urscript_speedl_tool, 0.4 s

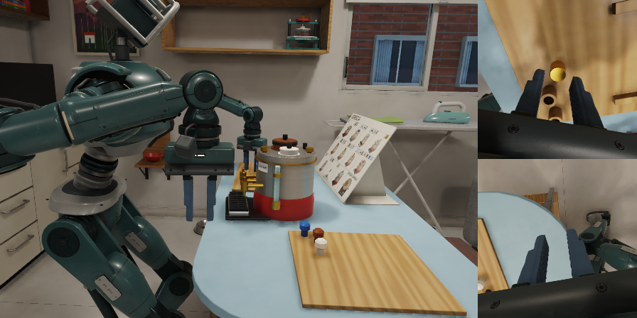R -62 237 572, -1 100 -1, -100 -1 -9, 24. L 56 364 1352, 0 100 0, 87 0 -49, 32. Base. Camera 428, 0 24 97, 100 -2 0

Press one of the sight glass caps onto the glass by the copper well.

speedl(in_tool([0.000, 0.000, 0.000, 0.00, 0.00, 0.00]), a=5) # right
rq_move(200) # right
speedl(in_tool([-0.001, 0.001, 0.015, 0.00, 0.00, 0.00]), a=5) # left
rq_move(181) # left
set_base([0.000, 0.000, 0.000])
